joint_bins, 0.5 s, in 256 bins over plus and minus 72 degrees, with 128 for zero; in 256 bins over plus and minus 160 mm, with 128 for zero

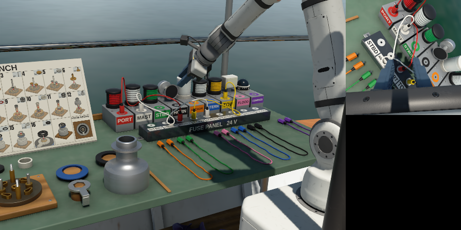R joints -5 16 115 60 11 64, 659 85 1073, 67 22 -71, 70 -49 52, 31. Torso joints 497. Camera -517 771 1429, 82 -46 -34, -48 -88 3

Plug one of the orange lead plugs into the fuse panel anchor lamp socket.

118 120 145 98 106 94 72 128
